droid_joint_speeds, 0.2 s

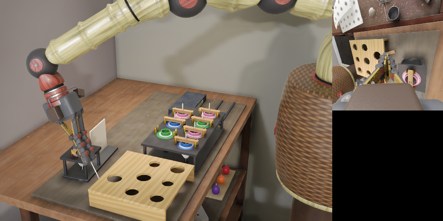R joints -26 78 4 39 14 82 -68, 661 374 117, -44 5 -90, 90 0 -44, 1. Torso joints 420. Base. Camera 89 1158 687, 36 -84 -41, -92 -39 0

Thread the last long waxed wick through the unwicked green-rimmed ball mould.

[0.00, 0.01, 0.01, 0.01, 0.00, -0.03, -0.01, 1.00, 0.000, 0.000, 0.000, 0.00]
